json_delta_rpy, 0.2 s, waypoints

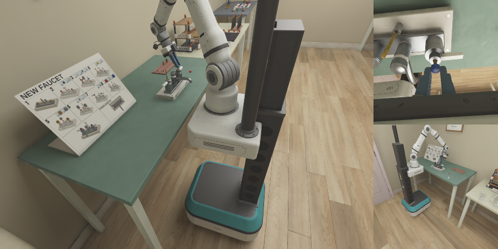R 390 -274 997, -41 1 -91, -4 -100 1, 16. Base. Camera -87 745 1457, 31 -70 -64, -93 -35 -8

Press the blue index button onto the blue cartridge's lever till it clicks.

{"arm": {"position": {"x": -0.1, "y": 0.0, "z": -0.8}, "grip": 0.07}, "base": {"forward": 0.1, "left": 0.0, "turn_left": 0.0}}
